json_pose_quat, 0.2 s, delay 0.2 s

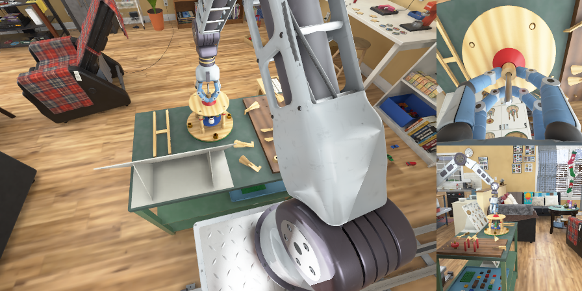R 827 81 200, -8 2 -100, -16 -99 -1, 18, tips 18 -17 146, 18 17 146, -18 6 143, -18 -6 143. Base. Camera 230 174 703, 55 -13 -82, -22 -98 0
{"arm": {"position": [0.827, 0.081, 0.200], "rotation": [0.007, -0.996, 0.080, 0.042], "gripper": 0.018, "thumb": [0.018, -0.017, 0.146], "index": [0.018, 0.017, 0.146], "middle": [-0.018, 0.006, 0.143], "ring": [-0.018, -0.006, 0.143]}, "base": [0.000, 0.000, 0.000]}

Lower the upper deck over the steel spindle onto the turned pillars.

{"arm": {"position": [0.827, 0.081, 0.198], "gripper": 0.003, "thumb": [0.018, -0.005, 0.141], "index": [0.018, -0.002, 0.138], "middle": [-0.018, -0.002, 0.139], "ring": [-0.018, 0.002, 0.139]}}
